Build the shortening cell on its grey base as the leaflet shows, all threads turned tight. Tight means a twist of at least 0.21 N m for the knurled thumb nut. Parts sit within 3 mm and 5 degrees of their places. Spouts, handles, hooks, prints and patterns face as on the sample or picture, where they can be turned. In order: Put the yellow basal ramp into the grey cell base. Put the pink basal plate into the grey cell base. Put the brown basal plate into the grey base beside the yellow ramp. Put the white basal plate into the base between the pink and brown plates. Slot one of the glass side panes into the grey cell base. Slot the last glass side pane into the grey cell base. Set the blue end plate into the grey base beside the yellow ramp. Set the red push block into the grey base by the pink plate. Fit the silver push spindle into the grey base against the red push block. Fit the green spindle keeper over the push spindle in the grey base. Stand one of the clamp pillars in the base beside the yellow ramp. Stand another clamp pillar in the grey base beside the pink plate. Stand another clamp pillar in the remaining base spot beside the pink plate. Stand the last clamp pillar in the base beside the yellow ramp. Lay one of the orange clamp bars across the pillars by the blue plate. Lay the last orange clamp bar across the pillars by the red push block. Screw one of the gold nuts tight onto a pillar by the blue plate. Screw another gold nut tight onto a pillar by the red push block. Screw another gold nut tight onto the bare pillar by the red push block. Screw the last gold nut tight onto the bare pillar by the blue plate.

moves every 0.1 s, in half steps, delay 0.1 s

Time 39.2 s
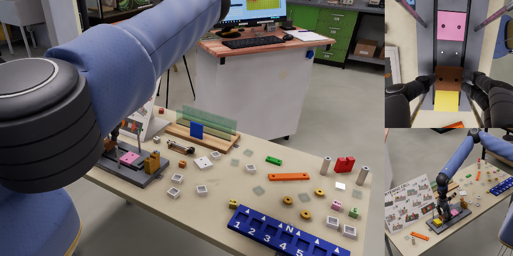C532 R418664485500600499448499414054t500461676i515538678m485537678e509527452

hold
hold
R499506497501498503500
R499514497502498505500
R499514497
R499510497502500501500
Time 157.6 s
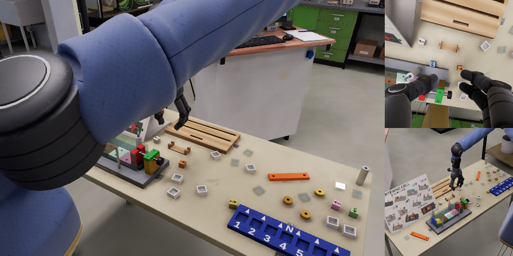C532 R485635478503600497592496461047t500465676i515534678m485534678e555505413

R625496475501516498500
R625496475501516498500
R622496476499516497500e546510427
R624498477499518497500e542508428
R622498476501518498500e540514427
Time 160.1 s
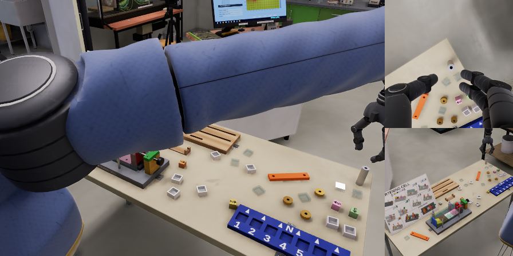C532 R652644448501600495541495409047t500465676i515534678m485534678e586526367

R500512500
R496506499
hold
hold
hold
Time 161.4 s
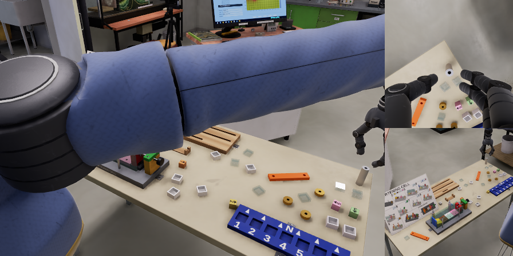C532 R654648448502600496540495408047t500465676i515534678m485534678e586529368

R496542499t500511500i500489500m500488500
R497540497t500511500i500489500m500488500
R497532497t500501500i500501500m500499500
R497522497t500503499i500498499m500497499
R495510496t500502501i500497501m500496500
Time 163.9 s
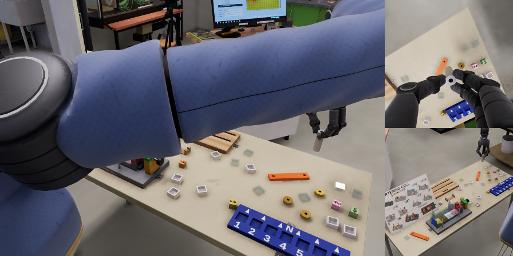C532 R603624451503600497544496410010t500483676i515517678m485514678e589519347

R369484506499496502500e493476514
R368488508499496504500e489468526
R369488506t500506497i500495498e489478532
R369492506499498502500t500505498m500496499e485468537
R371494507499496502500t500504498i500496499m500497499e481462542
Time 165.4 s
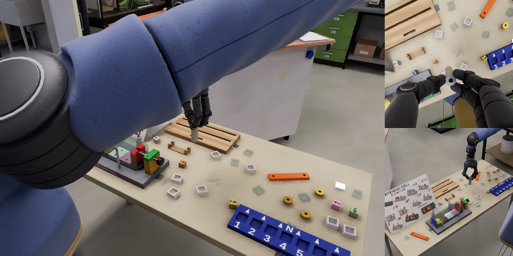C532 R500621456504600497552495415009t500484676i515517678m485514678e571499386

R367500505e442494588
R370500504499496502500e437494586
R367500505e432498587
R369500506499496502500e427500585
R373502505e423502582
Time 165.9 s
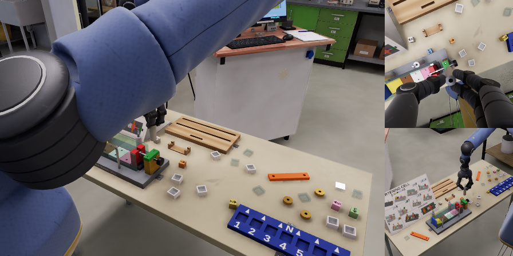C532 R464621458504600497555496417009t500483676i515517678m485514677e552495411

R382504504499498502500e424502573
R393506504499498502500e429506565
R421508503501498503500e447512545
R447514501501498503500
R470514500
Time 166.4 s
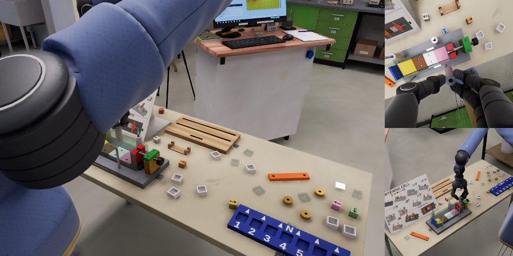C532 R437624459503600497557496418009t500483676i515517678m485514677e531495431

R487510500
R494504498
hold
hold
hold
R498498499
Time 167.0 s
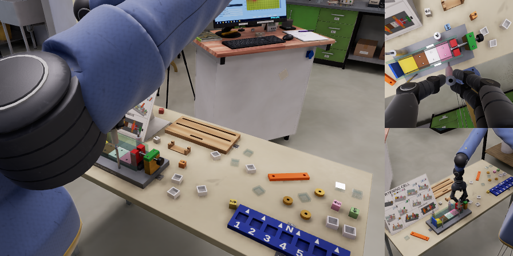C532 R434626459502600497557496418009t500483676i515517678m485514677e528497434

hold
R501500498
hold
hold
hold
R496504499499500497500
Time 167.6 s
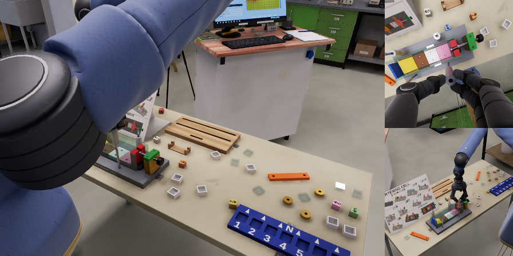C532 R435626459502600497557496418009t500483676i515517678m485514677e528498434

R496510499496500499500
R496510499496500499500
R497508497
R497508497
R497506497
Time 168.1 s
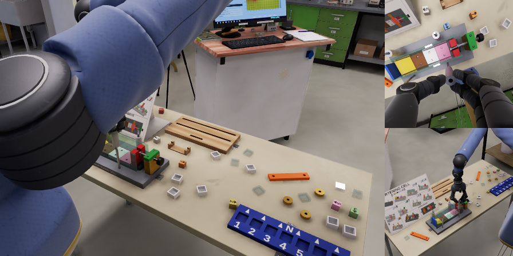C532 R435629459503600495557494418009t500483676i515517678m485514677e527499435

R498502499
R498500499
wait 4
R496496499
hold
hold
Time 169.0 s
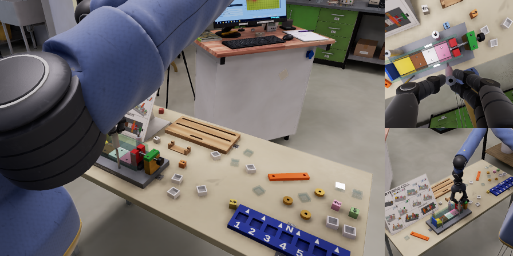C532 R435630459503600495557494418009t500483676i515517678m485514677e527500436

hold
R497514497
R497532497
R496546499
R496554499e495538515
R496560499e499542515
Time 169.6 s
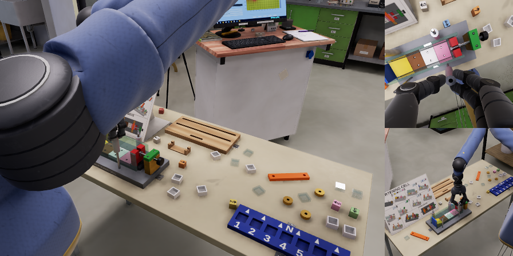C532 R435637459503600495557494418009t500483676i515517678m485514677e526505438

R497558497e500544513
R497550497
R497536497
R497526497
R496518499
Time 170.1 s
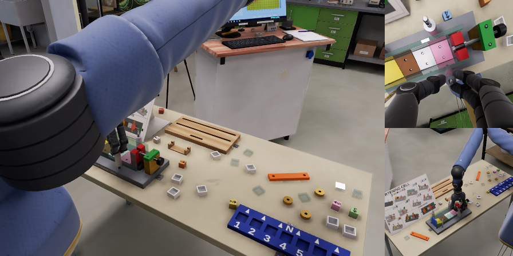C532 R435652459503600495557494418009t500483676i515517678m485514677e525515442

R496508499
R497500497
hold
hold
R497498497500496500500t500507498i500494498m500495499
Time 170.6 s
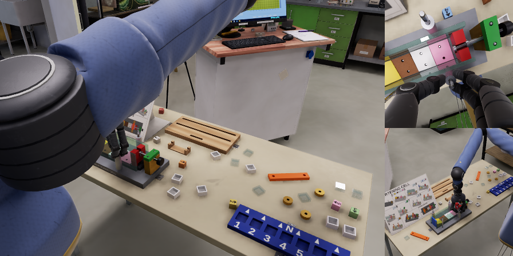C532 R434654459503600495557494418009t500483676i515517678m485514677e525517442

R497498497500494500500t500502499i500498499m500498499
R495498496500490500500t500499500i500501500m500501500
R495496496500486500500t500498500i500502500m500502500
R495494496500486500500t500497500i500503500m500504500
R495488496500490500500i500503500
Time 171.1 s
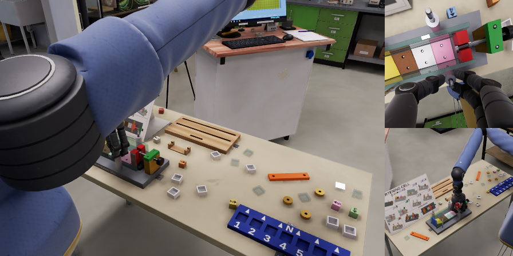C532 R434654458503600495563494423013t500481676i515519678m485515677e524517442

R497474497
R498460499
R498440499t500499500m500502500e505456485
R499426497502502501500t500498500m500503500
R497420497503508503500
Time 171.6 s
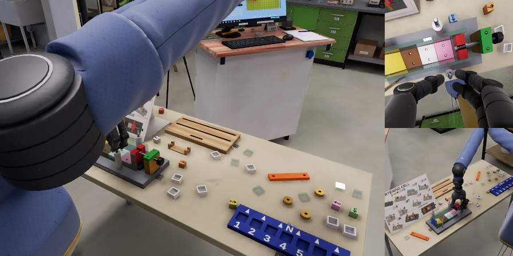C532 R434646458503600496567494426018t500479676i515521678m485518677e525510440

R497426497505510504500
R501440498505510504500
R498462499503508503500
R498480499
hold
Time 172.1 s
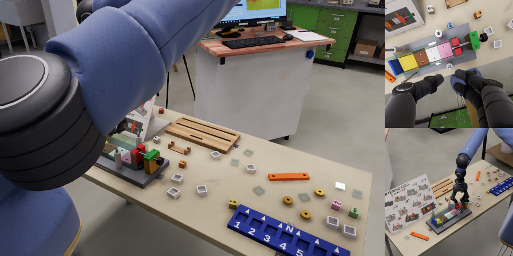C532 R434628458500600500560500420021t500477676i515522678m485521677e530500433

hold
Rm500501500
B500501500
B501506498
B504514495
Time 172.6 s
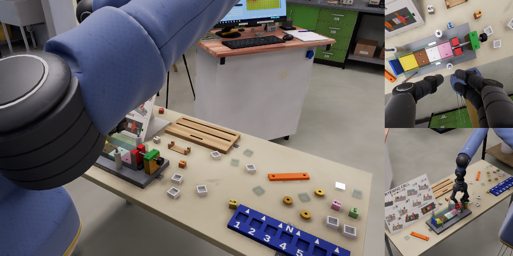C532 R434628458500600500560500420022t500477676i515522678m485522677e530500433

B507525491
B509535488
B511543485
B513551482
B515556480
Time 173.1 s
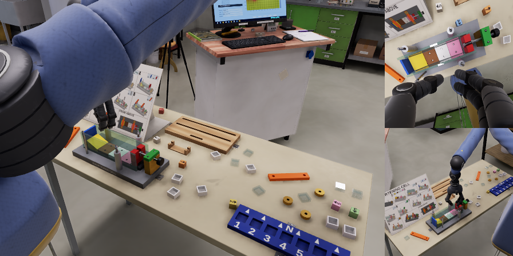C532 R424628466500600500557500418022t500477676i515522678m485522677e520500437

B516560479
B517563478
B518564478
B517562478
B516560479
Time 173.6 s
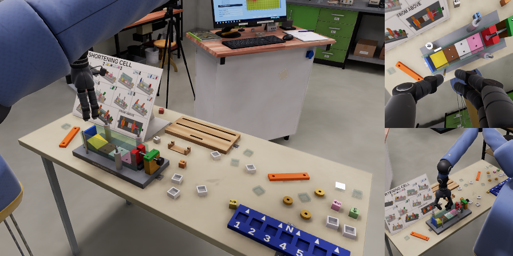C532 R406628482500600500550500413022t500477676i515522678m485522677e501500444

B515556481
B513550483
R496498499 B510541485
B509533488
B506523492
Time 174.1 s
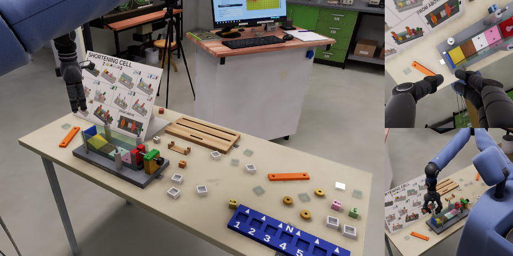C532 R393628496500600500544500410022t500477676i515522678m485522677e484500452

B503513496
hold
hold
hold
hold
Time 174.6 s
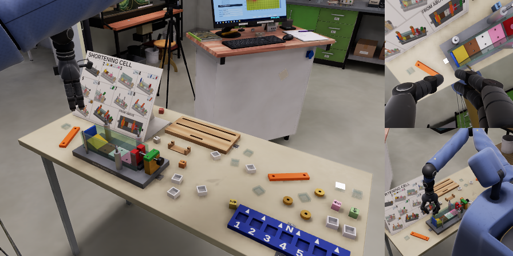C532 R391628498500600500543500410022t500477676i515522678m485522677e480500454

hold
hold
hold
hold
R498486499t500495500i500504500m500504500
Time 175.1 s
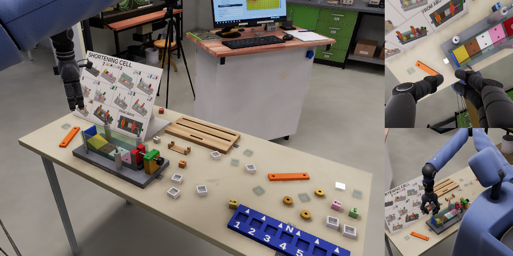C532 R391628498500600500543500410022t500477676i515522678m485522677e480500454

R497472501t500487500i500513500m500512500
R498450506500498500500i500512500
R501430515500496500500
R507416536500494500500e493448478
R514412558499490497500
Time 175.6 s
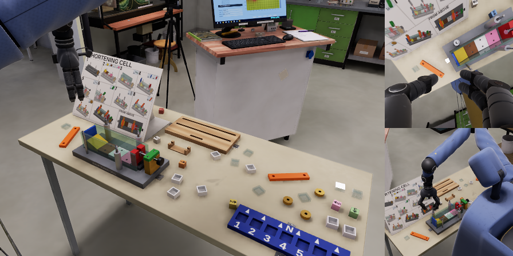C532 R391616501499600500545500411046t500465676i515534678m485533678e480494451

R521420581499486497500
R525438595498482499500e470462507
R529454607498480499500e449444512
R531466614501480498500e441452524
R529474618503480499500e447480537
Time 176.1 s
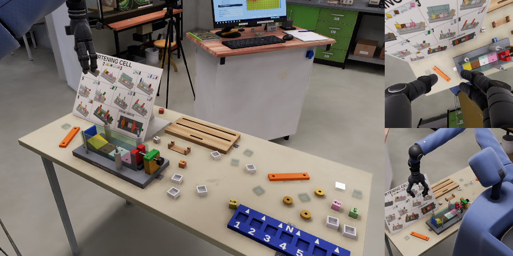C532 R399599526500600498558498419047t500464676i515534678m485534678e471479451

R531484619501478498500
R532494617501478498500
R531498619503478497500
R532498617503478497500
R532498617503478497500e422518562
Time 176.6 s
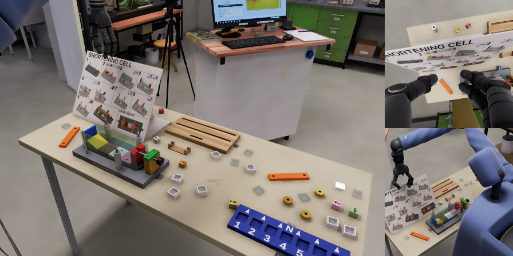C532 R408596559501600497574497433047t500464676i515534678m485534678e455477464

R530500616503480497500e414524566
R531504614503480497500e416546573
R529518607501480496500e416564573
R526538596501482496500
R519566574503488497500
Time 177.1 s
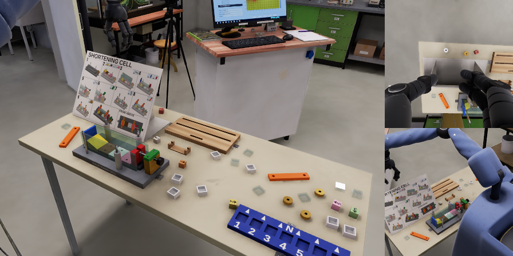C532 R417598591502600497586496448047t500464676i515534678m485534678e432485482

R512590551503490497500
R507610528
R502622513e498602531
R499624504503500499500e513610524
R499616497e513606519
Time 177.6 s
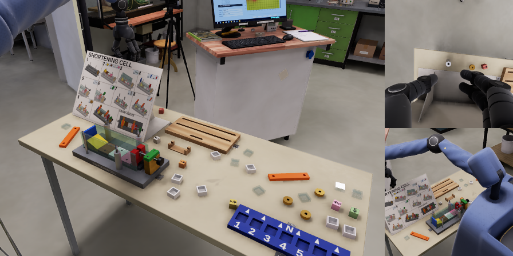C532 R420625602503600497589496454047t500464676i515534678m485534678e422507493

R499600496e501584515
R497578497e492560512
R495548496e490544509
R495528496e491536508
R499508497
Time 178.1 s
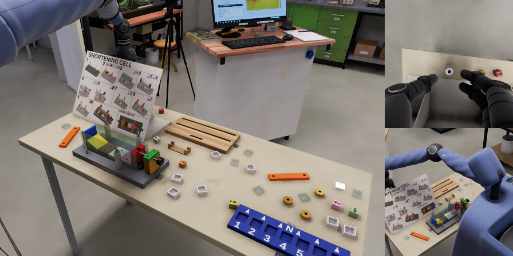C532 R420647601504600498589496454047t500464676i515534678m485534678e425525496

hold
hold
hold
R494516498t500508500i500492500m500493500e487536508
R494536500501500498500t500511500i500488500m500489500e488556511
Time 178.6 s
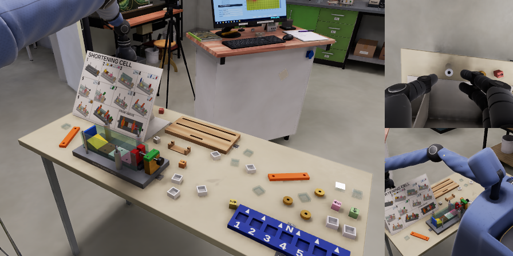C532 R421648601504600498589496454047t500465676i515534678m485534678e425526496

R494546498t500511500i500488500m500489500
R498540499t500511500i500488500m500489500
R496532499t500501500i500499500m500500501
R499524497t500504499i500496499m500497500
R499512497t500504500i500496500m500496500
